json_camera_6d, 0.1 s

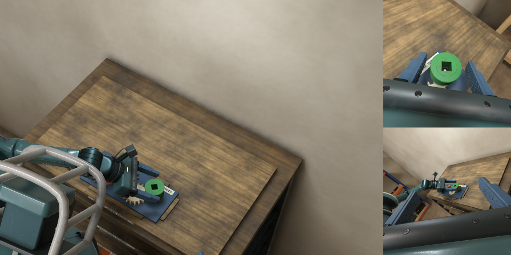R 73 286 1367, -25 -65 71, 88 16 45, 110. L -104 164 1778, 79 36 50, 3 79 -61, 72. Base. Camera 1589, 6 -62 -78
{"right": {"position": [0.073, 0.286, 1.367], "rotation": [0.404, -0.741, -0.537, 0.881, 0.155, 0.448], "gripper": 0.110}, "left": {"position": [-0.104, 0.164, 1.778], "rotation": [0.615, -0.497, -0.612, 0.028, 0.790, -0.613], "gripper": 0.072}, "base": [0.000, 0.000, 0.000]}

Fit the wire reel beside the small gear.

{"right": {"position": [0.073, 0.286, 1.367], "rotation": [0.403, -0.741, -0.537, 0.881, 0.155, 0.448], "gripper": 0.110}, "left": {"position": [-0.104, 0.149, 1.757], "rotation": [0.615, -0.497, -0.612, 0.028, 0.790, -0.613], "gripper": 0.072}, "base": [0.000, 0.000, 0.000]}
